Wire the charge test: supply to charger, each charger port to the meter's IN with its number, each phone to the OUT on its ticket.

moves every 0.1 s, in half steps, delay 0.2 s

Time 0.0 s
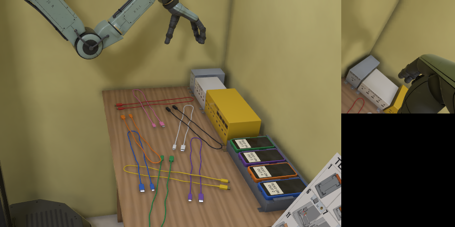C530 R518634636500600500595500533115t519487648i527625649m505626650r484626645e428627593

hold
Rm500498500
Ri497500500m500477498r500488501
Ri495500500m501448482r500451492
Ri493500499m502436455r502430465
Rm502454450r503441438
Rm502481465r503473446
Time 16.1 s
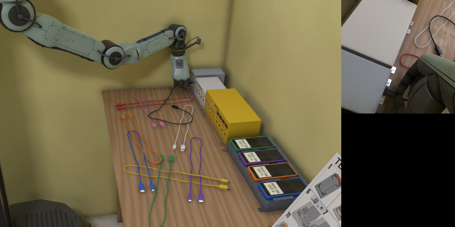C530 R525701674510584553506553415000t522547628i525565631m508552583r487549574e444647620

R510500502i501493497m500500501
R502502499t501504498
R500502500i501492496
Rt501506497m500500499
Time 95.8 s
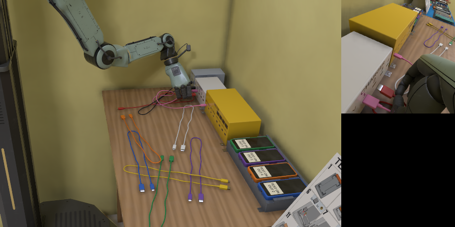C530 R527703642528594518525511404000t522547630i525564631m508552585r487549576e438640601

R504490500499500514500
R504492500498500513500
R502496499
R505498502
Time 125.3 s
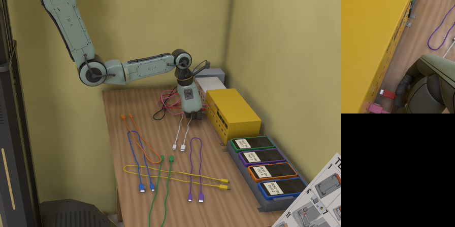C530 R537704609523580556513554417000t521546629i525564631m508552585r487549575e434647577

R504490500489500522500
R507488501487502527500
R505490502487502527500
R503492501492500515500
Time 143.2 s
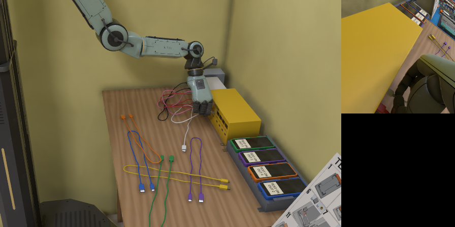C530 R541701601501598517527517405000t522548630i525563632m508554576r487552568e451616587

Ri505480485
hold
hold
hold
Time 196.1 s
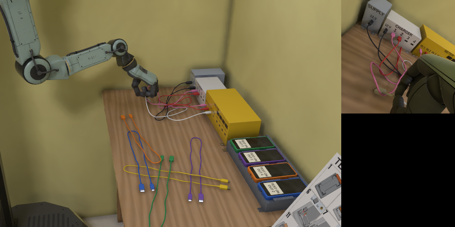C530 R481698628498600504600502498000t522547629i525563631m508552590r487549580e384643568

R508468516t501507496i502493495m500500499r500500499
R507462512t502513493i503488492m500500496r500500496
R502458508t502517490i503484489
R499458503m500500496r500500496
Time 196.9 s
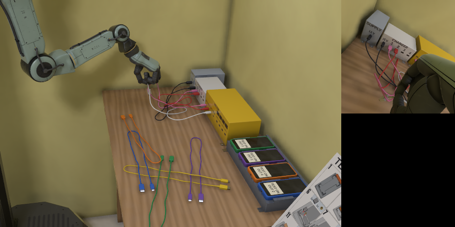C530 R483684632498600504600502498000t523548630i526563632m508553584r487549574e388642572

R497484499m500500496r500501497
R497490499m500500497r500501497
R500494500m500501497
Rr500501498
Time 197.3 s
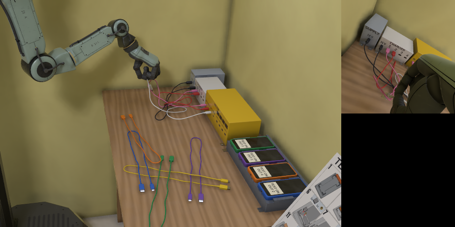C530 R482680632498600504600502498000t523548630i526563632m508553579r487550570e388642572

Rr500501499
hold
R500500500500498500500
R502500499500492500500
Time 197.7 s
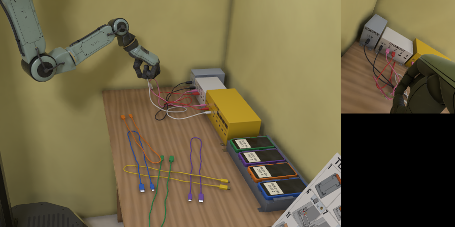C530 R482679632498600504600502498000t523548630i526563632m508554576r487551568e388642572

R504498498500484500500
R506498499500474500500
R508500498500464500500
R510500497500456500500
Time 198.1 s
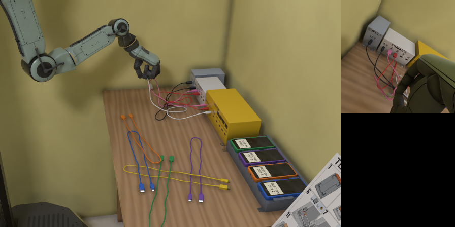C530 R482679632498600504600502505000t523548630i526563632m508554576r487551568e388642572

R512500498502450499500
R513500500503448501500
R513500500500448500500
R513498500500448500500
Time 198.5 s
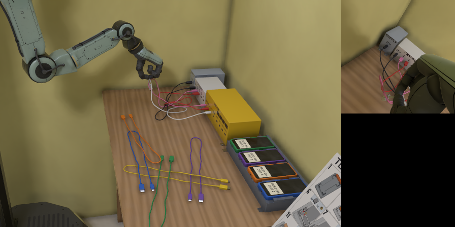C530 R485679631497600503593502537000t523548630i526563632m508554576r487551568e389642570

R512498501500448500500
R513500502500448500500
R513500502500448500500
R512498505501450502500
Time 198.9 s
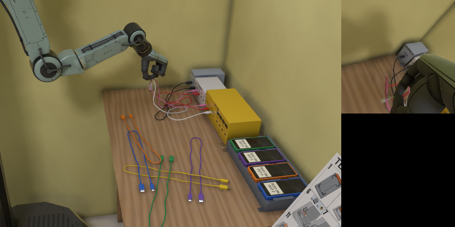C530 R488679631496600501567502574000t523548630i526563632m508554576r487551568e398641571

R512500505501452502500
R509500504500456500500
R506500503500462500500
R506500503500470500500
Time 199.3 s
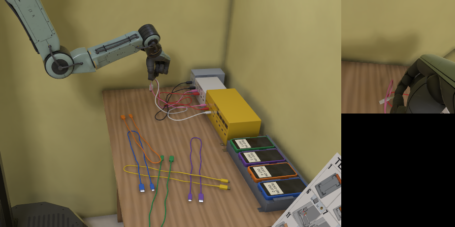C530 R490679632495600500539502592000t523548630i526563632m508554576r487551568e407638573

R505498502500476500500
R503498501500482500500
R503500501501488502500
R503500501501494502500
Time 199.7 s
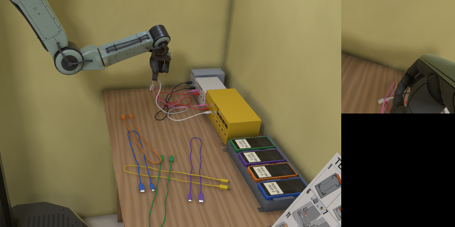C530 R491679633496600498515502599000t523548630i526563632m508554576r487551568e414635575

R500500500500498500500
hold
hold
hold
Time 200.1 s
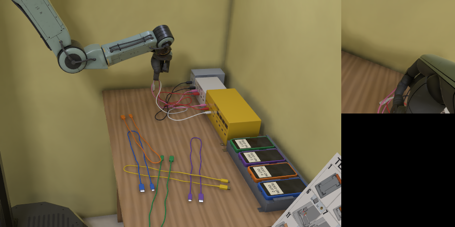C530 R492679633495600499508502600000t523548630i526563632m508554576r487551568e416634576

R509500500500502500500
R518502500500504500500
R529502499500508500500
R536500495500512500500
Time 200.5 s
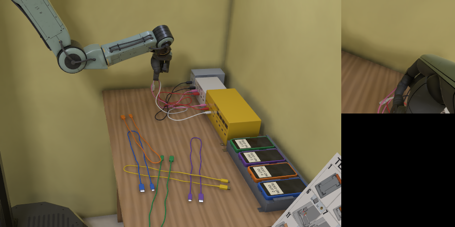C530 R493679633495600499509502600000t523548630i526563632m508554576r487551568e418633576

R536494483500522500500
R531488473499534498500
R518486466499542498500
R505488463500546500500
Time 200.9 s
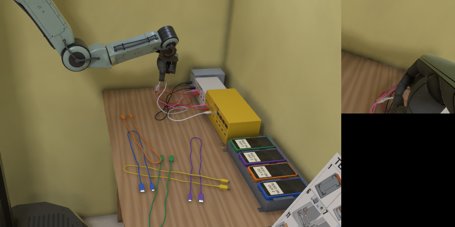C530 R500678630495600499523502597000t523548630i526563632m508554576r487551568e419633575

R497490463500548500500
R495492464499548498500
R495494464499548498500
R494496467500546500500
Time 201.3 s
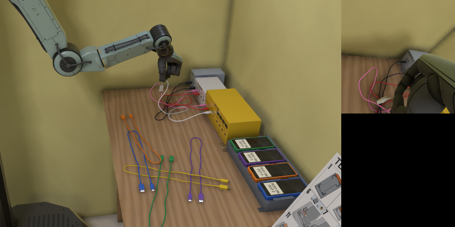C530 R501676622495600501556502583000t523548630i526563632m508554576r487551568e409637571

R494496471500540500500
R493496474497534499500
R493498479497530499500
R494498485500524500500
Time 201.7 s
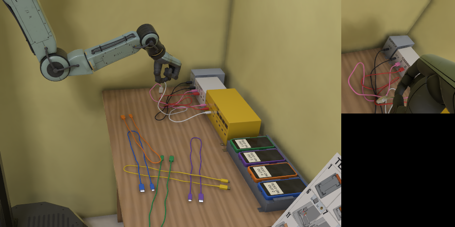C530 R500675615496600503580502560000t523548630i526563632m508554576r487551568e401640569

R494498489500516500500
R498498492498512501500
hold
hold
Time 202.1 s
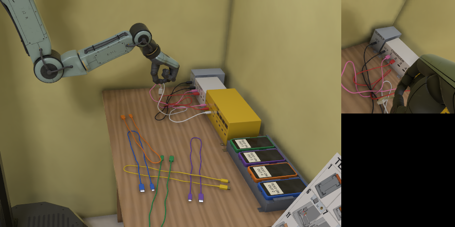C530 R499674612496600503589502546000t523548630i526563632m508554576r487551568e397641568

hold
hold
R489502501500502500500
R477506503502506499500
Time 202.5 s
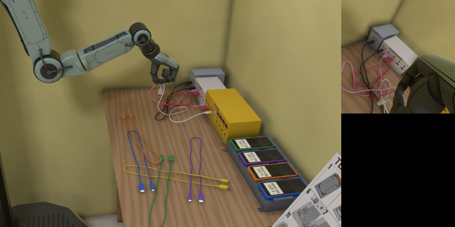C530 R499674612496600503590503544000t523548630i526563632m508554576r487551568e397641568

R464508505502510499500
R455510508501512502500
R446514513501514502500
R441518517503516501500
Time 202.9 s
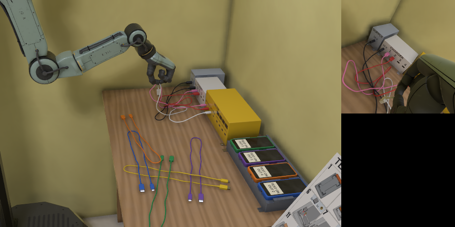C530 R493676613496600504592502539000t523548630i526563632m508554576r487551568e390642567

R440522523503518501500
R442524528503520501500
R448526534505518502500
R453528540505516502500
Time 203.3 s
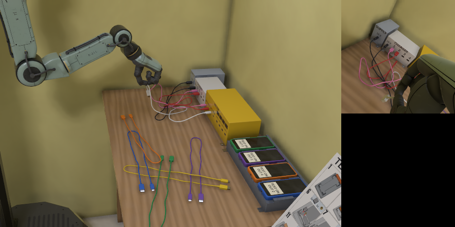C530 R480680617496600506596502526000t523548630i526563632m508554576r487551568e379643563

R462530543505516502500
R467530545505514502500
R474530541505510502500
R480526535504506500500
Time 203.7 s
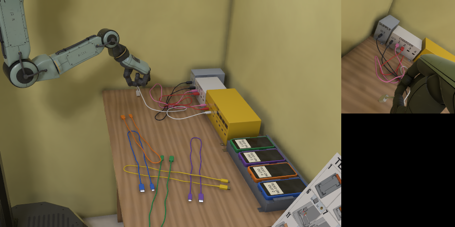C530 R471685625496599510599502515000t523548630i526563632m508554576r487551568e375644561

R486522530503504501500
R491518525503504501500
R494514519
R495510512
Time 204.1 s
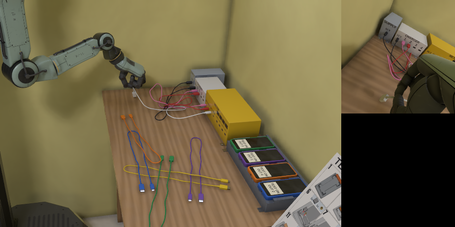C530 R466692635497599513600502509000t523548630i526563632m508554576r487551568e376644562

R499508503
R502510495
R500516487
R500520482502502499500
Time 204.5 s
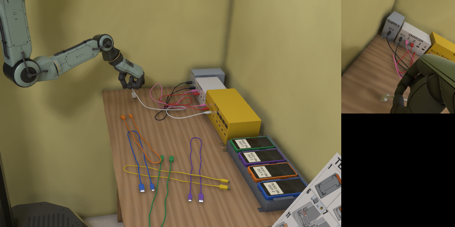C530 R466694637497599513600502508000t523548630i526563632m508554576r487551568e376644562

R501524477
R502526474500500500500
R504526473
R501528472
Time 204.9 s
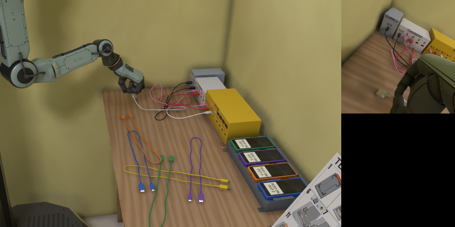C530 R466698633497599514600502507000t523548630i526563632m508554576r487551568e374644560

R501526472
R502524474
R502522474
R501520477
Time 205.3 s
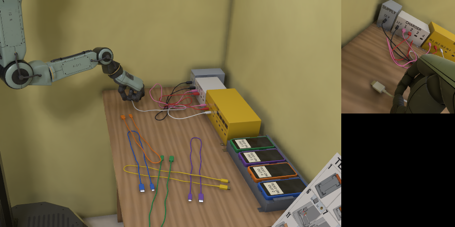C530 R466704627497599514600502508000t523548630i526563632m508554576r487551568e371643558

R502516483
R501512488
R500508491
R501506493t502515490i503485489
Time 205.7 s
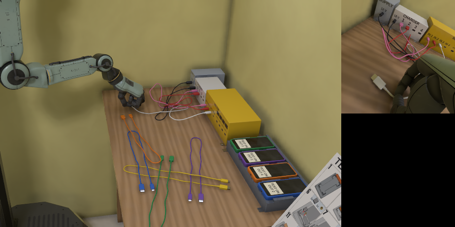C530 R467709622497599514600502508000t523548630i526563632m508554576r487551568e369643557

Rt501509494i501492493m500500503r500499502
Rt500496497i499506497m500500507r500497507
R500500500t500486501i498515499m500499511r500497509
Rt500484502i498516500m500499509r500499507
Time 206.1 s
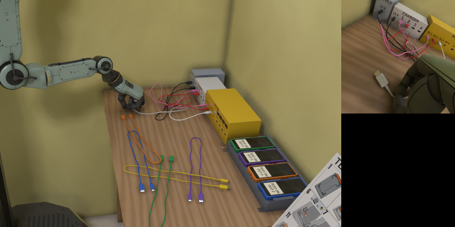C530 R467710620497599514600502507000t522548629i525563631m508554578r487551569e368643557

Rt500489502r500500506
Rt500496499m500500503
hold
Rt500500499
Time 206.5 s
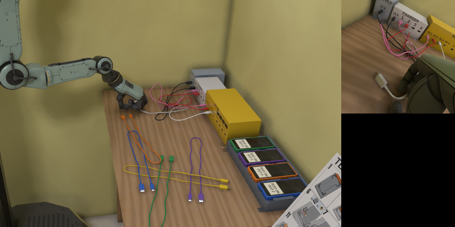C530 R467710620497599514600502507014t522533630i523579630m508552588r487548579e368643557

Ri500499500
hold
R500494500
R499490498
R498486496
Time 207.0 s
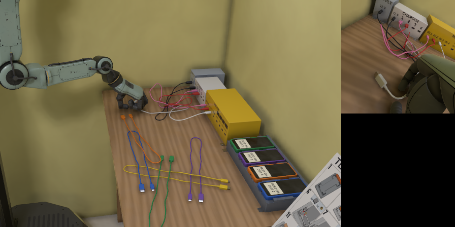C530 R467710620497599514600502507014t522533628i523579630m508552589r487548580e368643557

R498480496
R497476495
R496478493
R497480495
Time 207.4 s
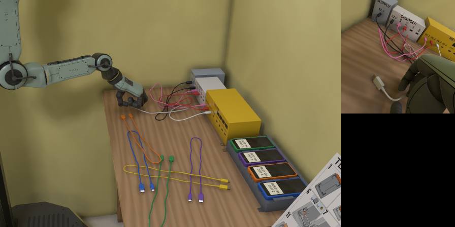C530 R466706620497599514600502507014t522533628i523579630m508552589r487548580e368643556

R495482496
R498486496
R499490498
hold
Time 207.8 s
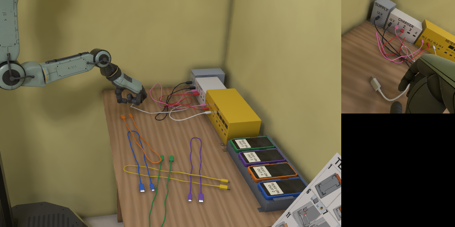C530 R466702618497599514600502507014t522533628i523579630m508552589r487548580e366643555

hold
R500500500
hold
R498498501t500501500i500498500
R490486503496500502500t500505500i501495500
R480474508494502501500
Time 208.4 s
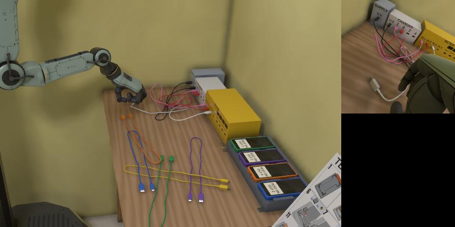C530 R465701618497599514600502507013t522533628i523579630m508552589r487548580e366643555

R467460515491504500500i501495500
R452452521488504504500i500496500
R435454527489510506500t500501500
R420460533492516506500t500502500i500498500
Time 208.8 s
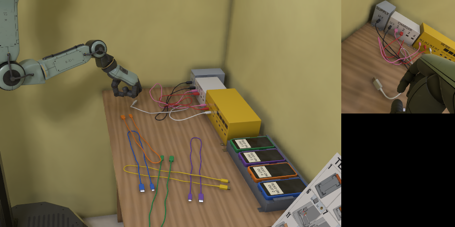C530 R458693621496600508600504505005t522538628i524573630m508552589r487548580e366643553

R410478531498518505500t500503500
R404498523502518504500t500500499
R403512504505512502500t500499500
R405516487507500501500t500499500
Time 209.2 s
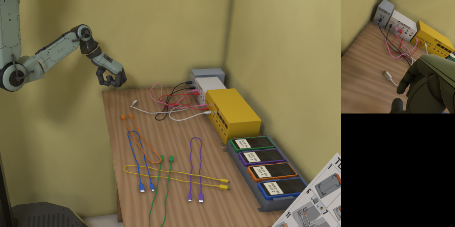C530 R442687627495600506600506493002t522540629i524571631m508552589r487548580e368643551

R415518472506492499500t501505499i501495498m500500498r500500498
R429516467505486497500t501509496i502492496m500500496r500500496
R443514469505486497500t500501501i500501501m500500501r500500501
R455512474504488500500t499498502i499504502r500500502
